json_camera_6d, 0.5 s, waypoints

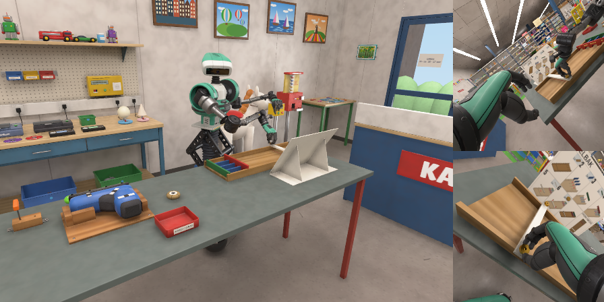R 331 -65 2097, -2 95 33, 67 26 -70, 15, tips 12 32 123, 24 64 125, 6 60 123, -10 43 56, -22 42 51. L 416 -333 2350, 8 96 -26, -15 27 95, 50, tips 15 -14 124, 24 -79 125, 6 -79 125, -10 -40 66, -21 -39 59. Base. Camera 697, 2 -94 -33
{"right": {"position": [0.331, -0.065, 2.097], "rotation": [0.745, -0.200, 0.636, 0.667, 0.258, -0.699], "gripper": 0.015, "thumb": [0.012, 0.032, 0.123], "index": [0.024, 0.064, 0.125], "middle": [0.006, 0.060, 0.123], "ring": [-0.010, 0.043, 0.056], "little": [-0.022, 0.042, 0.051]}, "left": {"position": [0.416, -0.333, 2.350], "rotation": [-0.986, 0.038, -0.163, -0.146, 0.271, 0.951], "gripper": 0.050, "thumb": [0.015, -0.014, 0.124], "index": [0.024, -0.079, 0.125], "middle": [0.006, -0.079, 0.125], "ring": [-0.010, -0.040, 0.066], "little": [-0.021, -0.039, 0.059]}, "base": [0.000, 0.000, 0.000]}

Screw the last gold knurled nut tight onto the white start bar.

{"right": {"position": [0.332, -0.064, 2.098], "rotation": [0.872, -0.138, 0.469, 0.488, 0.297, -0.821], "gripper": 0.000, "thumb": [0.026, 0.057, 0.113], "index": [0.021, 0.049, 0.120], "middle": [0.005, 0.053, 0.121], "ring": [-0.010, 0.043, 0.055], "little": [-0.021, 0.041, 0.051]}, "left": {"position": [0.417, -0.332, 2.351], "rotation": [-0.986, 0.037, -0.163, -0.147, 0.271, 0.951], "gripper": 0.050, "thumb": [0.015, -0.015, 0.124], "index": [0.024, -0.080, 0.125], "middle": [0.006, -0.079, 0.125], "ring": [-0.010, -0.040, 0.066], "little": [-0.021, -0.039, 0.059]}, "base": [0.000, 0.000, 0.000]}
